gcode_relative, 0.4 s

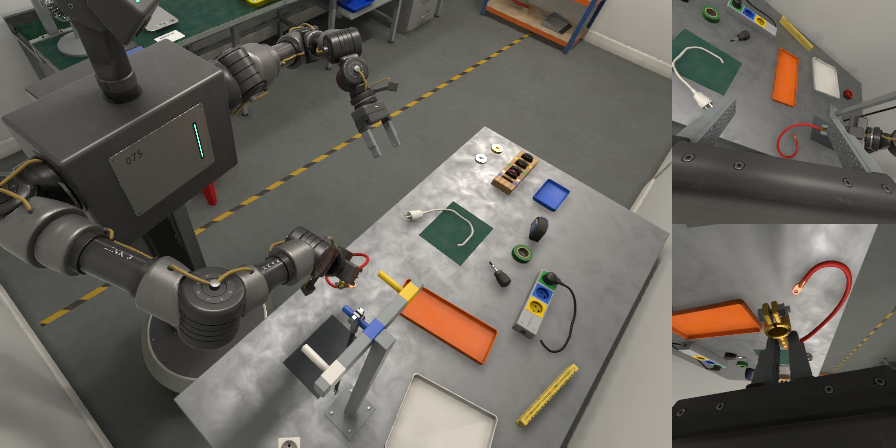R 495 193 150, 18 50 -84, -98 4 -19, 12. L 395 461 339, 78 -22 -59, 1 -93 36, 110. Base. Camera 724 -302 1087, -30 51 -80, 80 60 8

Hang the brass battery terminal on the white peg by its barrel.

T1 G91 G1 X9.4 Y-45.1 Z83.7 A-13.9 B-14.2 C17.7 S0.3
